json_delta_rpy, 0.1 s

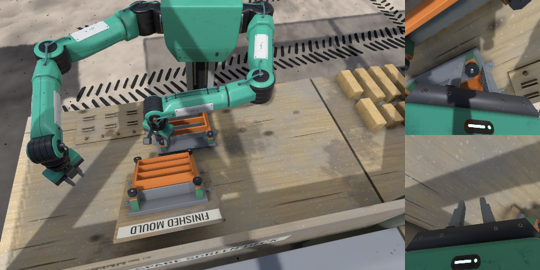R 720 -458 116, 0 0 -100, -83 56 0, 31. L 545 -170 77, 0 0 -100, -45 -89 0, 37. Base. Camera 1076 -27 953, -54 2 -84, 2 100 1

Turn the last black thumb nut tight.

{"left": {"position": {"x": -0.8, "y": 0.6, "z": 9.4}, "rotation": {"roll": 0.0, "pitch": 0.0, "yaw": 0.5}}}
